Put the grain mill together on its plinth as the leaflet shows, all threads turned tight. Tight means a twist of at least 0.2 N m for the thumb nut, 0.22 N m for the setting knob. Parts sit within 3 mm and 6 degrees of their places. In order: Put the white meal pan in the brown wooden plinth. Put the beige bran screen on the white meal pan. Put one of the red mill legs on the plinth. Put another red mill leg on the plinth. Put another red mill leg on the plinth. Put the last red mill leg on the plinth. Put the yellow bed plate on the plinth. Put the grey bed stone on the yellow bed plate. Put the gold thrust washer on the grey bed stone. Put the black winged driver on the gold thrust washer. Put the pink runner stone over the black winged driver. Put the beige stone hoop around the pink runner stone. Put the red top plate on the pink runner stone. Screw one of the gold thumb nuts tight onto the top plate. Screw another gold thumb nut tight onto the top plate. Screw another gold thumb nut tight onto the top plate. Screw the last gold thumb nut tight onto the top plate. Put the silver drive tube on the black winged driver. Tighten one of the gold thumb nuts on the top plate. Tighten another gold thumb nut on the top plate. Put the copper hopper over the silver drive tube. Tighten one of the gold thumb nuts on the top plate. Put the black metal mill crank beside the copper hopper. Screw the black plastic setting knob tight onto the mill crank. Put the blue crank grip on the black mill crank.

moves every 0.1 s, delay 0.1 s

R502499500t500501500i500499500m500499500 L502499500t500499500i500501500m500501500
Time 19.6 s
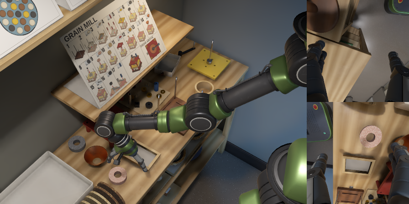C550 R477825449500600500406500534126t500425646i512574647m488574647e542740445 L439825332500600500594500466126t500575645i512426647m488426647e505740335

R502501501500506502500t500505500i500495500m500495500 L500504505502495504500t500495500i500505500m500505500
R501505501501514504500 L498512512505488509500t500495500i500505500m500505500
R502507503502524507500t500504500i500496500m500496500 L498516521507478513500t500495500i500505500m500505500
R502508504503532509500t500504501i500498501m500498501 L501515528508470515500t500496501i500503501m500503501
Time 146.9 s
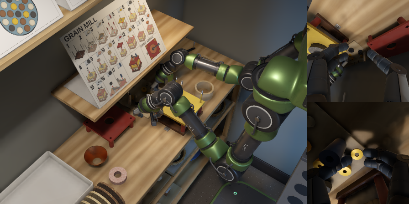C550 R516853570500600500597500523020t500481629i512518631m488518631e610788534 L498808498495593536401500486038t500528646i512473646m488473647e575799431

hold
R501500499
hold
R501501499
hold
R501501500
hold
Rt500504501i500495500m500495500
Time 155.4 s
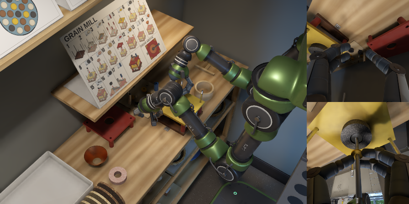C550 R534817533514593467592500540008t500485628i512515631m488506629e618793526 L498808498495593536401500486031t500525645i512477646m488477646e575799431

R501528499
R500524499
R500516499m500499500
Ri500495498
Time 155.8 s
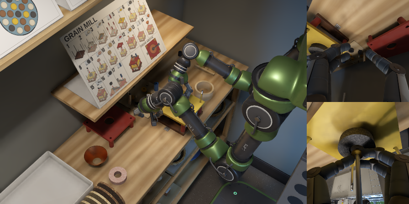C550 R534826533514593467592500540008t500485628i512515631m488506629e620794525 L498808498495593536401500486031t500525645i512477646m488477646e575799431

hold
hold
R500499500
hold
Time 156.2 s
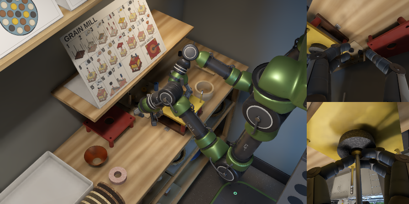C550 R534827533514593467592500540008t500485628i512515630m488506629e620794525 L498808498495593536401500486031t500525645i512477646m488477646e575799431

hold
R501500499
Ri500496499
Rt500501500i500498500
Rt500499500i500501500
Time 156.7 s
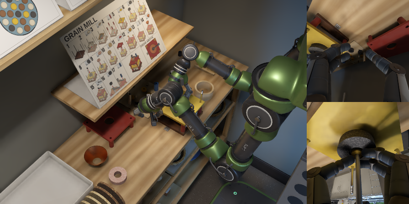C550 R534827533514593467592500540008t500485628i512515630m488505629e620794525 L498808498495593536401500486031t500525645i512477646m488477646e575799431

Rt500498500i500502500m500502500
Rt500496500i500504500m500504500
Rt500498500m500504500
hold
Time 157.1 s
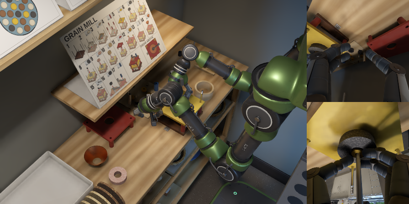C550 R534827532514593467592500540012t500483628i512517630m488508629e620794525 L497808498495593536401500486031t500525645i512477646m488477646e575799431

R501499500i500503501
Ri500503501
Ri500503501
L501500500
Ri500502501 L496507510502497501500
L490516523504494501500
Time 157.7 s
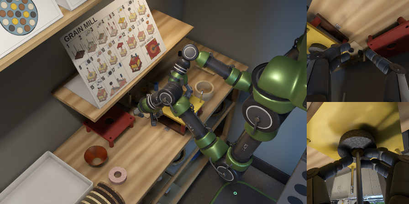C550 R534827532514593467592500540015t500482628i512520630m488510629e620794525 L497808498495593536401500486031t500525645i512477646m488477646e575799431

R501491500 L483526537506491502500
R500480502 L479532546508489502500
R500475509502502502500i500499500m500505500 L478536552508487503500
R500477518504505504500t500499501i500497500m500507501 L479538554508486503500
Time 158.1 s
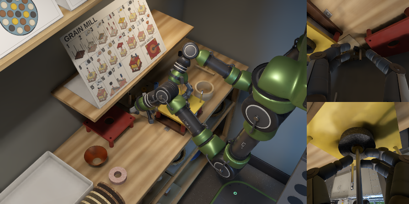C550 R534824533514593467592500540016t500482628i512521631m488510629e620794525 L491817510490590542403500476031t500525645i512477646m488477646e573798434

R508482530506507506500m500507501 L481538556507484504500
R518486540508506507500 L485538557505483504500
R531490546509504507500 L490537558502482503500
R541494548510502506500 L495535558499481502500
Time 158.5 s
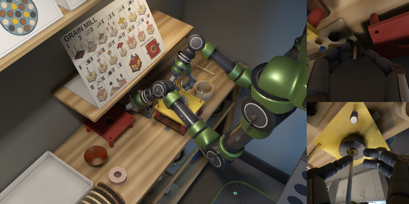C550 R537818543506596473594504534019t500482629i512518631m488517630e622794526 L484830529479587545409499458031t500525645i512477646m488477646e568796443

R548497547510500504500 L499530550496483501500
R551501545510499503500 L501524538495485499500
R553504543510497502500 L502515523496490499500
R554506541510497501500
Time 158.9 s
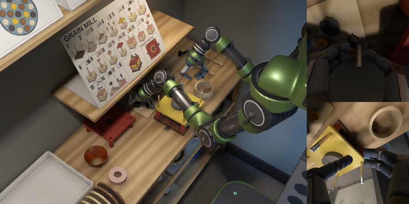C550 R552817560500599484594505534019t500482629i512518631m488517630e631797526 L483841545470588536419496442031t500525645i512477646m488477646e561789460

R553506540510496500500
R551507538509496500500
R543507532508497500500
R534506525506498500500
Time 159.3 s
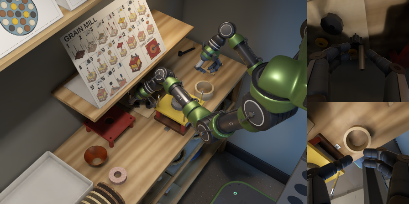C550 R570820574499600495592503538019t500482629i512518631m488517630e639798524 L484842546470589534420496440031t500525645i512477646m488477646e560787464

R522504515504498499500
hold
hold
R501499499501500500500
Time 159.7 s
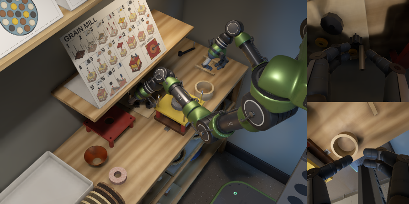C550 R577821579499600499592501540019t500482629i512518631m488517630e642799523 L484842547470589534420496440031t500525645i512477646m488477646e560787464

hold
hold
R500499499t500498501i500501501m500501501
Rt500489510i500510509m500511510
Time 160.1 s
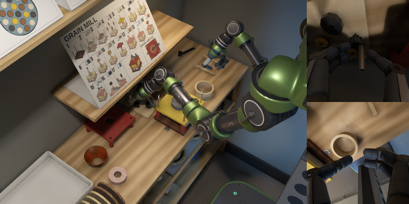C550 R577821579499600500592501540019t500482629i512518631m488517630e642799523 L484842546470589534420496440031t500525645i512477646m488477646e560787464

Rt500469518i500530517m500530518
Rt500456515i500546515m500546515
Rt500457506i500541507m500541507
Ri500524500
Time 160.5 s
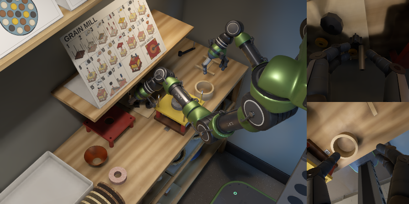C550 R577821579499600500592501540105t500439648i512561649m488560649e642799523 L484842546470589534420496440031t500525645i512477646m488477646e560787464

Rt500486498i500513498m500514498
Ri500507498m500507498
hold
L500500499499501500500
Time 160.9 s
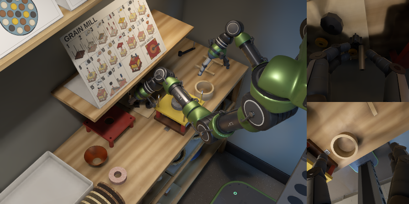C550 R577821579499600500592501540126t500425646i512573647m488573647e642799523 L484842546470589534420496440031t500525645i512477646m488477646e560787464

L500501498499504500500
L499503498498506499500
L499507497497506497500
L499509498496505495500
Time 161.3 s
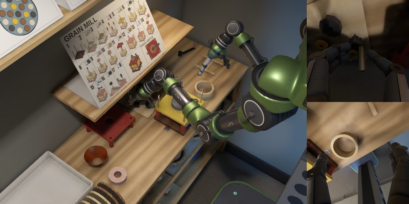C550 R577821579499600500592501540126t500425646i512574646m488574647e642799523 L483843546473590534417496444031t500525645i512477646m488477646e559787464

L499511499495503494500
L500511499495501493500
L500510499495500494500
L501507499496500495500t500496500i500504500m500504500
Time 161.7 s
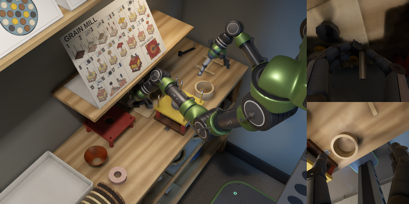C550 R577821579499600500592501540126t500425646i512574646m488574647e642799523 L483847546479593530416498446031t500525645i512477646m488477646e557785466

L501504499
Lt500496500i500504500m500505500
Lt500496500i500504500m500505500
Lt500496500i500504500m500505500
